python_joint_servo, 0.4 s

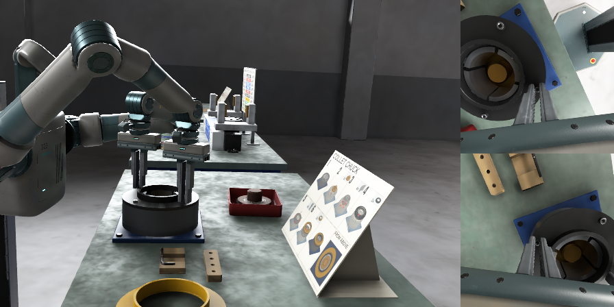R joints 137 13 -134 104 -45 59 167, 555 -64 118, 0 0 -100, -95 30 0, 11. L joints 97 21 -71 130 108 -102 -168, 389 51 117, 1 0 -100, -99 17 -1, 11. Torso joints 544. Base. Camera 756 -1365 520, -6 98 -20, 100 7 5
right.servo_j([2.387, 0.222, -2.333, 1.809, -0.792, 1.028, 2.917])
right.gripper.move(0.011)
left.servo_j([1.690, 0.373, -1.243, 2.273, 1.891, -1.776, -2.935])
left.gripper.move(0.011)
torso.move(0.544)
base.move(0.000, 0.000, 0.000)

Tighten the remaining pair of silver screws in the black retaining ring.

right.servo_j([2.314, 0.283, -2.221, 1.809, -0.901, 1.114, 2.464])
right.gripper.move(0.026)
left.servo_j([1.744, 0.384, -1.303, 2.266, 1.906, -1.720, -2.423])
left.gripper.move(0.026)
